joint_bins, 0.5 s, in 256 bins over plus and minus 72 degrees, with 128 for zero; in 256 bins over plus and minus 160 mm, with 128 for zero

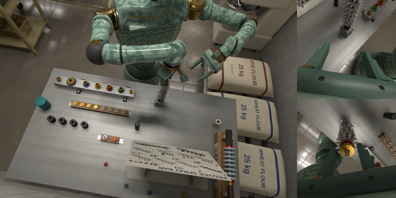R joints 123 17 -90 94 -108 117 4, 463 -31 277, 0 -1 -100, 56 -83 1, 44. L joints 87 65 -63 125 -90 74 -46, 438 147 234, 11 -70 -70, -99 -15 -1, 70. Torso joints 255. Base. Camera 850 -275 1029, -38 17 -91, 27 96 6

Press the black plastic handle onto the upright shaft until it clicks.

139 132 130 121 132 132 112 94 128 128 128 128 128 128 128 162 128 128 128 128
